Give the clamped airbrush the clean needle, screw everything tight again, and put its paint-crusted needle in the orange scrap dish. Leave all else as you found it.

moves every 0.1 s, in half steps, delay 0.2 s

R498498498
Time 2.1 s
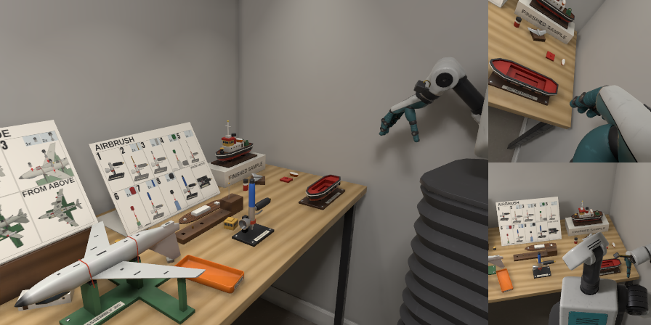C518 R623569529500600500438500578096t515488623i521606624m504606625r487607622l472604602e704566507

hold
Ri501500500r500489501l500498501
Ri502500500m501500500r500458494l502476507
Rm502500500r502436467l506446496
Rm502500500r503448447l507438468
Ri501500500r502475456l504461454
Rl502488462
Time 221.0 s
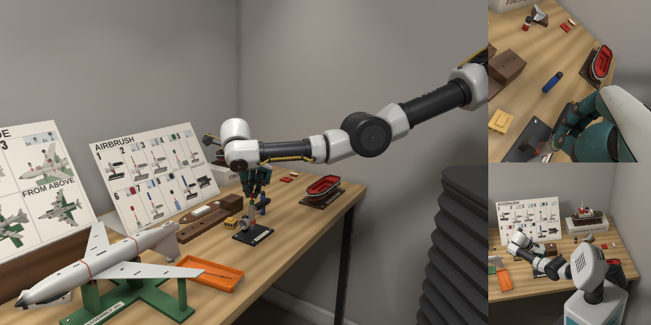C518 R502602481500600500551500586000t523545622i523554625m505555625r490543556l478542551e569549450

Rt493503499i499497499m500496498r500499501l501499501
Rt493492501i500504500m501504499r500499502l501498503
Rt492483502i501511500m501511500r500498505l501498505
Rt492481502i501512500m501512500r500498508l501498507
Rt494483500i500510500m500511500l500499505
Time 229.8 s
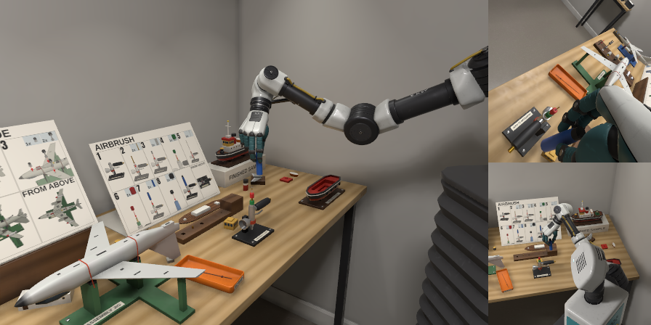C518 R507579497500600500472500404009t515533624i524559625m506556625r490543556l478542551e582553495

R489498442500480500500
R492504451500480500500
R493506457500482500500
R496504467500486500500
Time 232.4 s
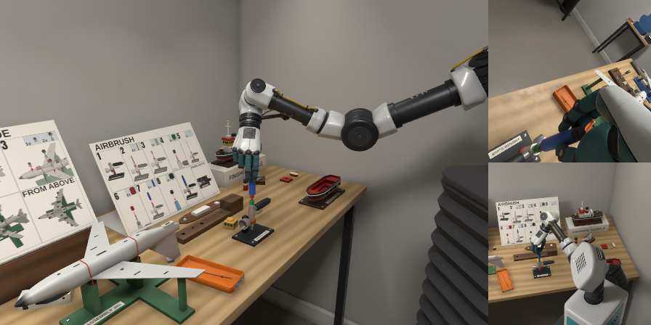C518 R503588481496600496493496400009t515533624i523559625m506556625r490543556l478542551e577554484

R502518498
R502518496
R504516497
R504512497
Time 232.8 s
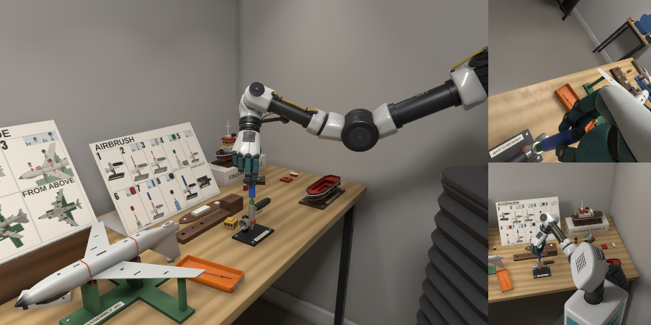C518 R502591481496600496493496400009t515533624i523559625m506556625r490543556l478542551e577554484

hold
R502498498
hold
hold
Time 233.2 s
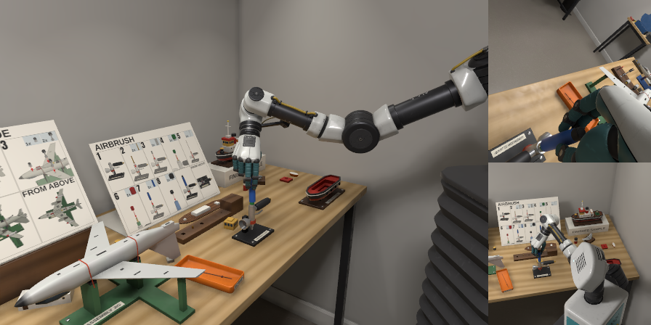C518 R503594481496600496493496400009t515533624i523559625m506556625r490543556l478542551e578555483

R502500498
R502504498
R502508496
R502508496
R504508499
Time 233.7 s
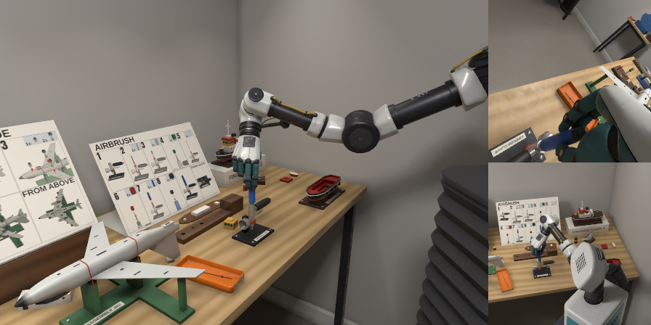C518 R502595481496600496493496400009t515533624i523559625m506556625r490543556l478542551e578555483

R504506499
R504502499504500497500
R502500496507506491500t499511497
R502500496507532491500t499512496i499494498
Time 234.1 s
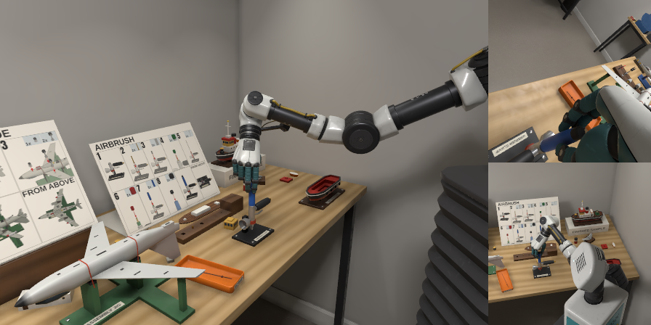C518 R503597481496600496493496400009t515533624i523559625m506555624r490543556l478542551e577555483

R504500499503560494500t499514496m500492497
R506500499500580500500t499516495i499493498
R506500499500596500500t500516495m500492496
R506500499500610500500
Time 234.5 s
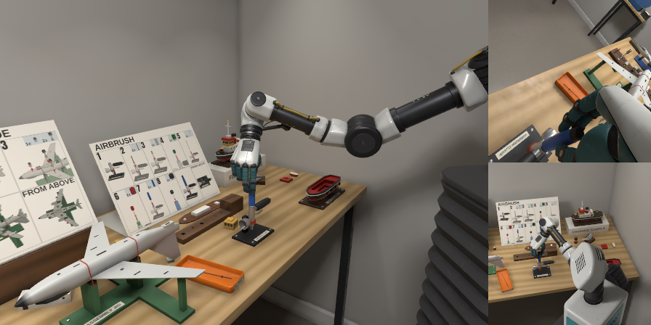C518 R502597481500600500474500404009t515533624i523559625m506555624r490543556l478542551e581560483

R504500497500618500500
R504500497500618500500
R504500497498618500500
R505500495500620500500
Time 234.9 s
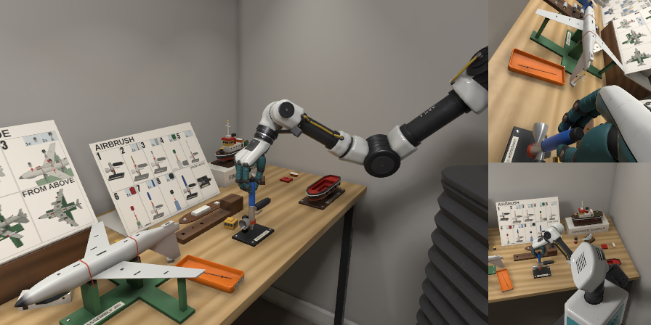C518 R503597481500600500417500445009t513533624i524558625m507556624r490543556l478542551e595575484

R503498494500620500500t503515495m499490496
R503498494500618498500
R503498494500620498500
R503498494500618500500t504516495m499490495
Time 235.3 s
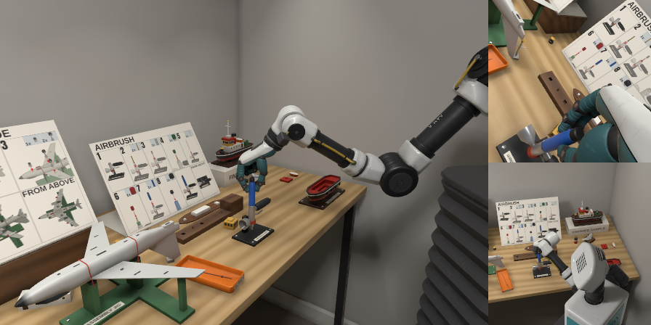C518 R503597481500600500403500522009t513533624i524558625m507556625r490543556l478542551e598582467

R501498494500620500500
R501498494500618500500
R499498494500616500500
R499498494500612500500
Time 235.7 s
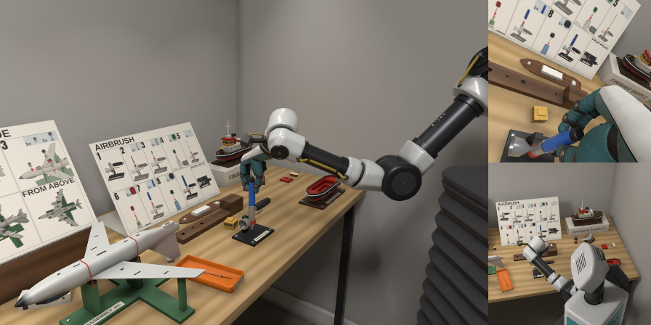C518 R503597481500600499449501586009t514533624i524558625m506556625r490543556l478542551e591577452

R499496496500598500500
R497498496500582500500t505516495
R496496498500574500500
R498494498500554500500
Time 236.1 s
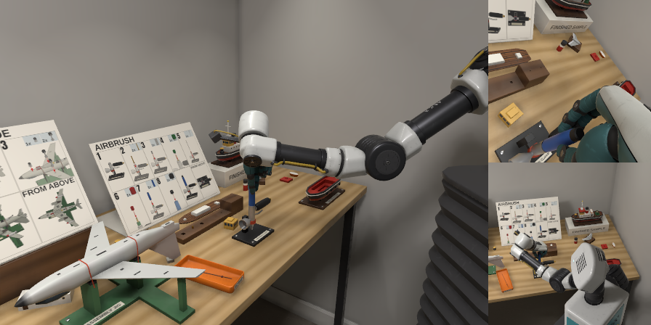C518 R503597481500600500528500596009t514533624i524558625m506556625r490543556l478542551e574557449

R498490498500528502500
R498488498
hold
hold
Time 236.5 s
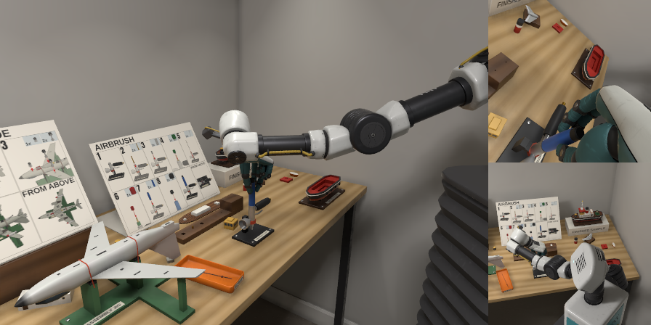C518 R503597481501600500555499583009t515533624i524559625m506556625r490543556l478542551e569547450

R498490500t503510497i499495498m499492496
R498492500500502502500t501503499i500498499m500498499
Rt500499500i500501500m500501500
R500494500500504502500t500497500i500503500m501504500
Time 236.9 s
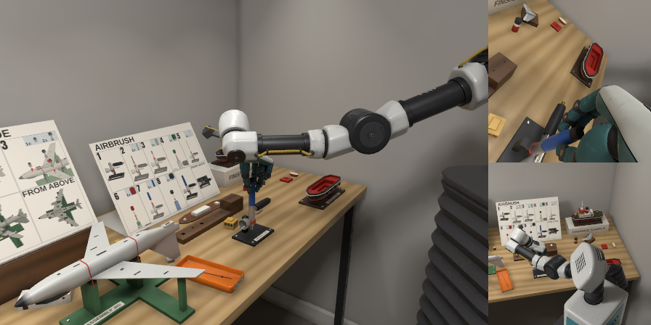C518 R503597481501600500556500583009t515533624i524559625m506556625r490543556l478542551e569547450

R500496500t500495500i500505500m500507500
R500498500500498500500t500494500i500505500m500509500r500499502l500499501
R500498498500478500500t500497500r500498506l500498505
R502496496500454500500m500503500r500498505l500499504
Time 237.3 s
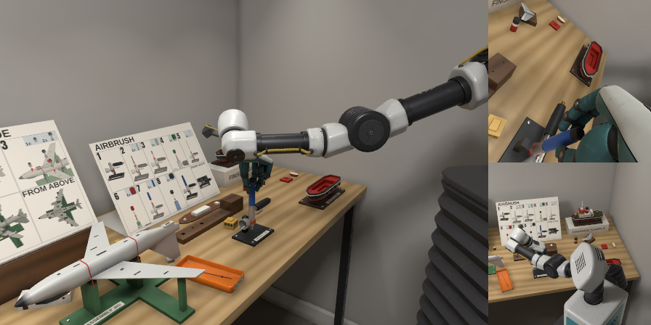C518 R503597481500600500558500582016t515530624i524562625m506560625r490543556l478542551e568546450

R504498497500440502500r500497505l501499506
R504496499500432502500m500499500r500498503
R504496499500416500500r500499503l501499504
R504498499502400500500l500500502
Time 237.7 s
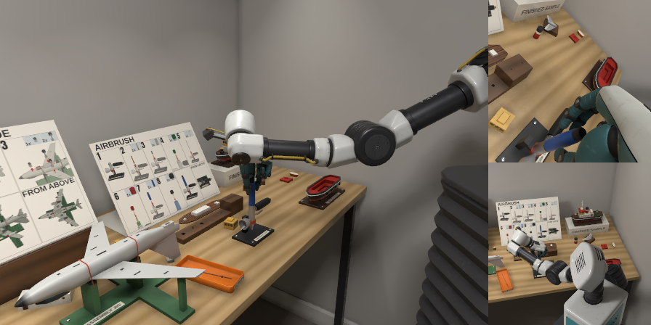C518 R503597481500600499535500594024t515527624i524566625m506567625r490540561l478540555e574556449

R504498499502388500500r500500502
R502496498502382500500r500501501l500500501
R502494500500380500500r500501501
R502496498500380502500r500501501
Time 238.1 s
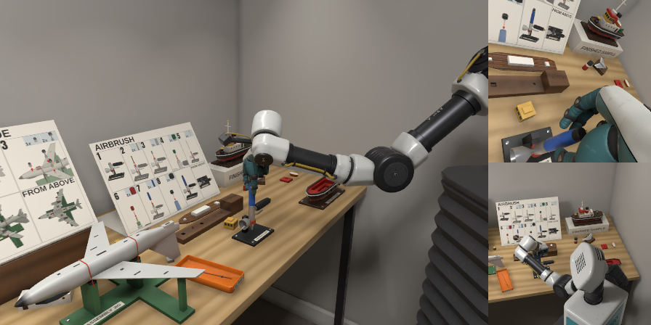C518 R503597481501600499461501592023t515527624i524566625m506566625r490539565l478539559e590576452

R502496498500380502500
R502496498500378502500
R500496498500378500500
R500496498498378500500
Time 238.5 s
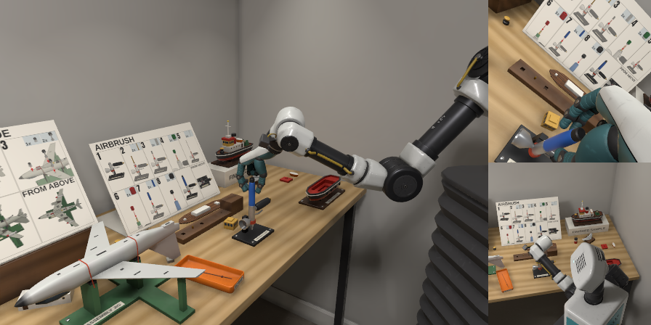C518 R503597481500600500410500543023t515527624i524566625m506566625r490540566l479539560e597581461

R502496498498380500500
R502496498498380500500
R502494498498382500500
R502494498496384500500
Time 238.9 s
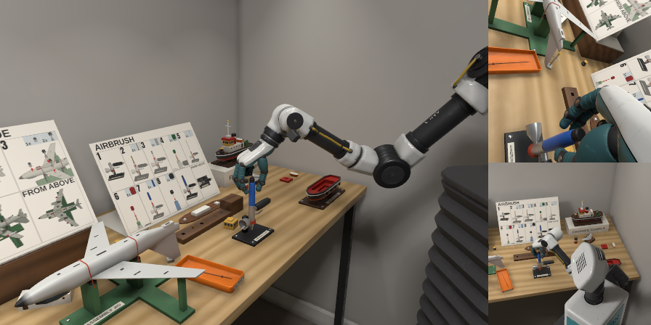C518 R503597481500600502412501453023t515527624i524566625m506566625r490540566l479539560e595575483

R502494498496398498500
R502494498498416498500
R502494496500424500500
R504492497500444500500
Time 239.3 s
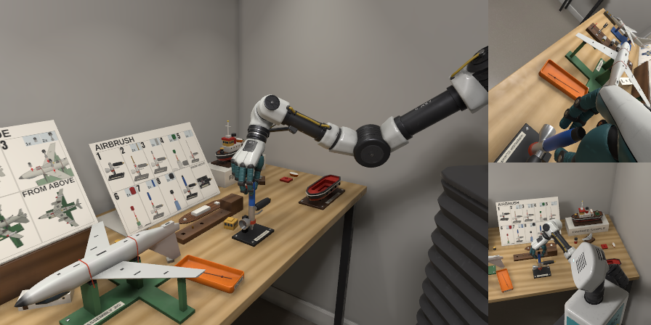C518 R503597481500600500467500406023t515527624i524566625m506566625r490540566l479539560e581560483

R504492497500472500500
R504494499500492500500
hold
hold
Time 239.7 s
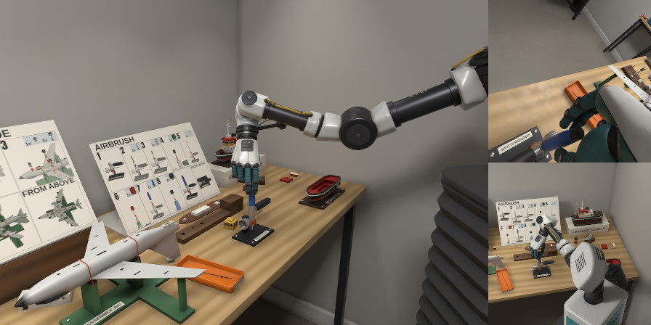C518 R503597481500600500498500400023t515527624i524566625m506566625r490540566l479539560e574552480

Rt500504500i500495500m500495500
hold
Rt500504500i500495500m500495500
Rt500504500i500495500m500495500
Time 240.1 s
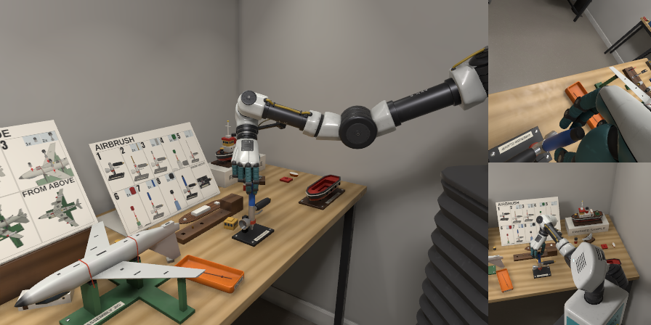C518 R503597481500600500499500400019t515529624i524563625m506564625r490540566l479539560e574552480

Rt500504500i500495500m500495500
Rt500499500i500495500m500495500
Rt500501500i499498500m500499500
Rt501508498i499496498m500497498r500500499l500500499
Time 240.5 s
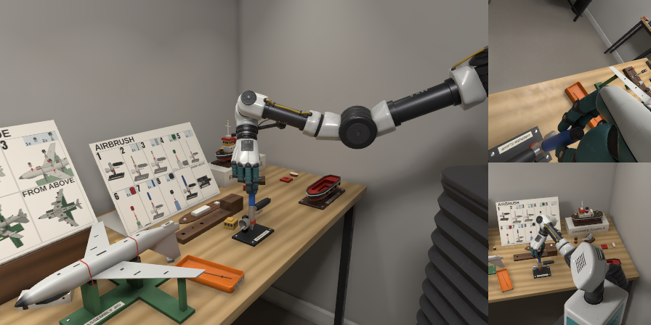C518 R503597481500600500499500400011t515532625i525559626m506558626r490540566l479539560e574552480

Rt502516495i498494497m500495497r500500497l501500497
Rt502519494i498492497m500493496
R502498498500506500500t502517494r500500497
R502498498500532500500i498491497m499491496r500500497l501500497
R504498499500558500500
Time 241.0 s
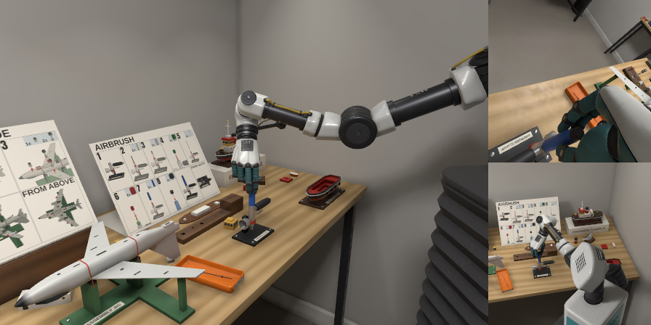C518 R503597481500600500499500400009t515534624i524558625m507558625r490540564l479539557e574552480

R504496499500574500500r500500497
R502498498500588500500r500500497l500500498
R502498496502602500500
R502498496502614500500
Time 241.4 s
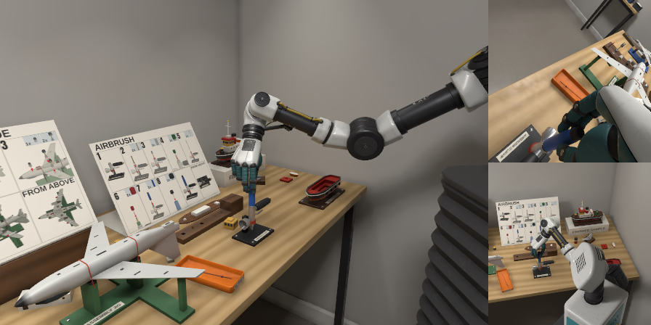C518 R503597481501600500460500408009t514534624i524558626m506558625r490540560l480539555e586566485

R502498496500618502500m500492496r500501498l500501498
R502498496500620502500
R502498496500620500500
R502498496500620500500r499501499l500501499
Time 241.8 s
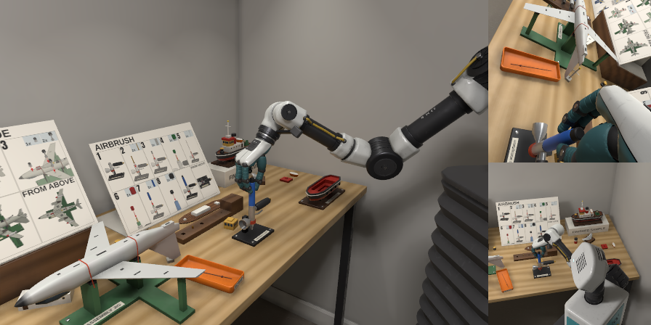C518 R503597481501600500412501453009t514534624i524558625m506557625r491540558l479539553e596576482

R502498496502620500500
R500498496502620498500
R500498496502622498500r500502499l500501500
R500498496502622498500
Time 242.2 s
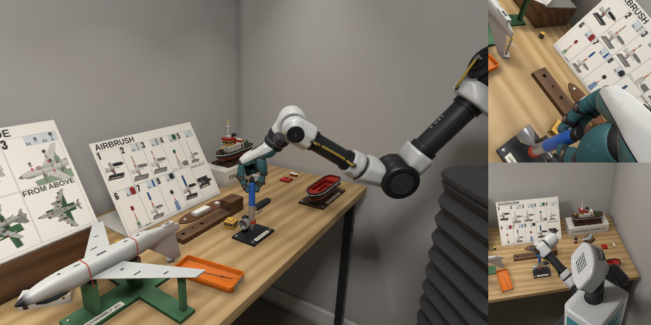C518 R503597481500600499406500533009t514533624i524558625m506557625r490541556l478541551e598582464

R500498496502620500500
R500496496500620500500
R500496496500616500500
R500496496500602498500
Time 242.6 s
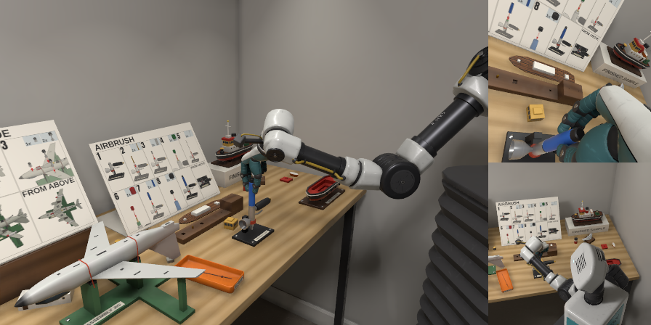C518 R503597481500600500461500592009t514533624i524557625m506557625r490543556l478542551e589575451

R500496496500586498500
R500496498500574500500t505517494
R500496498500562500500
R500496498500538500500
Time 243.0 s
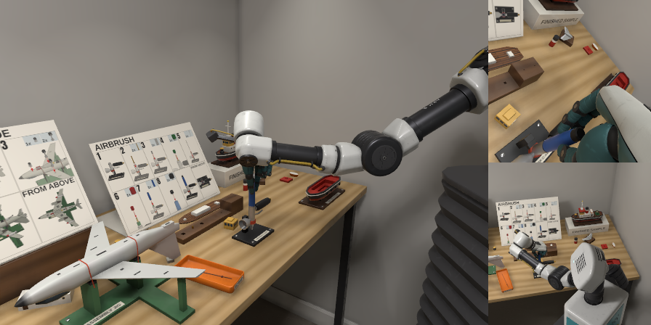C518 R503597481500600500536500593009t513534624i524557625m506558625r490543556l478542551e572554449

hold
hold
hold
Rt504511497i499495498m499494497
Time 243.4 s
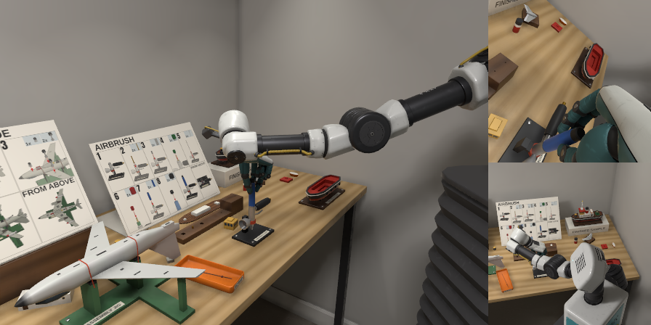C518 R503597481501600500556499583009t513534624i524557625m506558625r490543556l478542551e568547450

R500496498500502502500t501503500i500499500m500499500
Rt500498500i500501500m500502500
R500496498500502500500t500497500i500503500m501504500
R502496498500502500500t500495500i500507500m500507500r500499501l500500501
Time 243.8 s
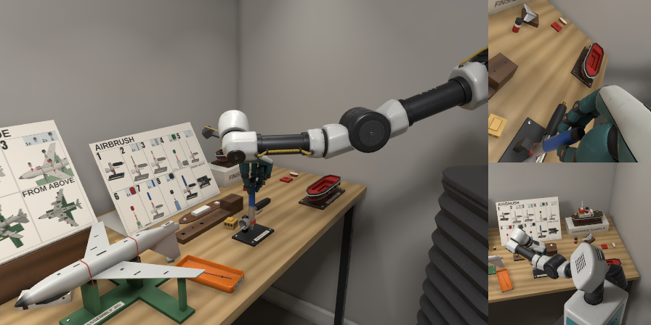C518 R503597481500600500556500583010t513533624i524558625m506558625r490543556l478542551e568546450

R502496498500500500500t501494500i500508500m500507500r500498504l501498503
R502496496500478500500t501498500i500505500l501497504
R502496496500454500500t502500500m500501500r500499507l500499504
R506498497500440500500r500499505l500499502
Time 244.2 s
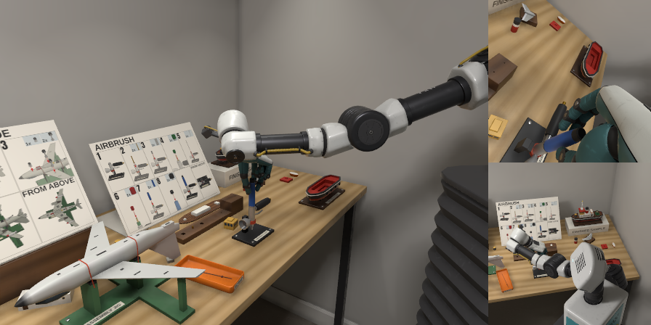C518 R503597481500600500557500582021t513528624i524564626m506565625r490542557l478541552e568546450

R504496499500432500500r500499504l500500502
R502496498500414500500r500500502
R502498498500398500500r500500502l500500502
R504498499500388500500
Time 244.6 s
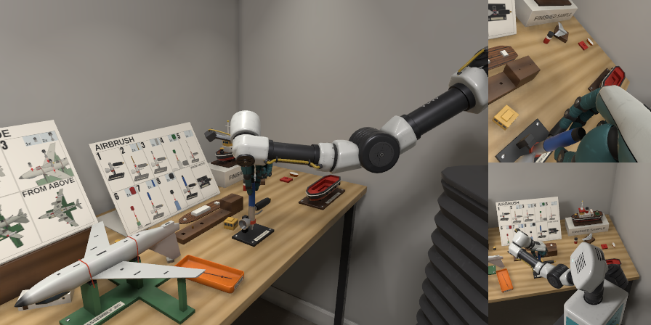C518 R503597481500600500524500597023t515528624i524566625m506566625r490540564l478539556e576560449

R504496500500384502500l500500502
R502494500502380502500
R502496498502380502500l501500501
R502496498500380500500l501500501
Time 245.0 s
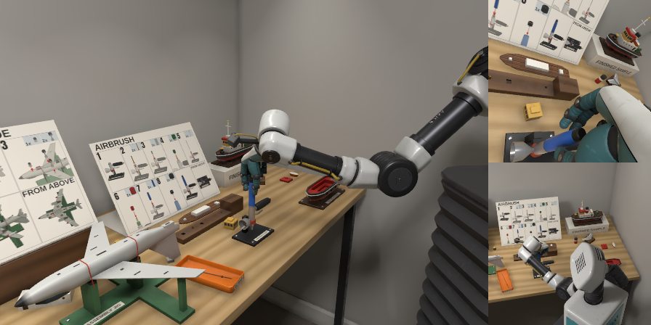C518 R503597481501600499452501588022t515528624i524566625m506566625r490540566l478539558e590576452

R502496498500378500500
R500496498498378500500
R500496496498380500500
R502496496498378500500
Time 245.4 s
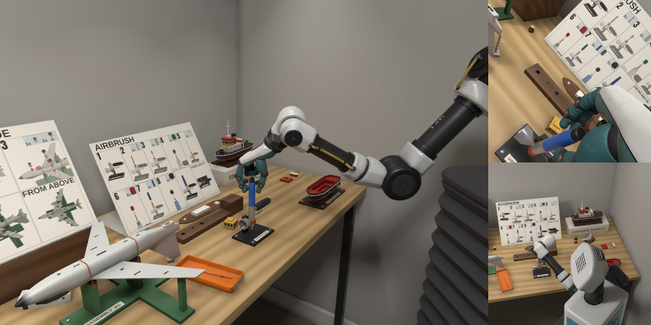C518 R503597481501600501403500523022t515528624i524566625m506566625r490540566l479539559e598582466

R502496498498380500500
R502494500496382500500
R502492498496384500500
R502492498498398500500
